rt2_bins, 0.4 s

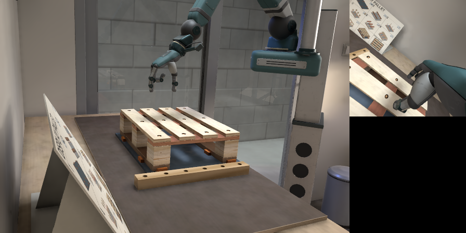R 386 467 239, -6 5 -100, 68 73 0, 47, tips 15 4 125, 15 89 125, 6 44 74. Base. Camera -112 1488 414, 39 -89 -24, -91 -41 5

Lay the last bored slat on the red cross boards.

0 114 108 146 128 128 126 130 128 128 128 128 128 128 128 128 128 128 128 128
